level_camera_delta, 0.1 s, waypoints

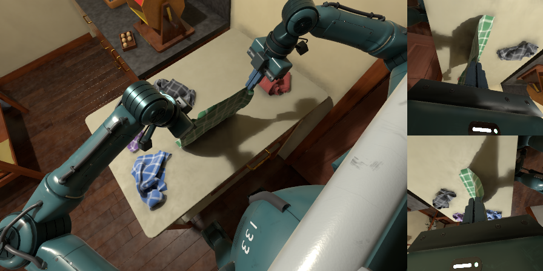R 101 462 388, -37 93 -6, 49 14 -86, 1. L -89 459 267, 19 92 34, -62 -16 77, 2. Base. Camera 1505, -8 90 43, 100 9 0

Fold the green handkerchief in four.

R511512483501501502499 L511511483502499501498 B500501500
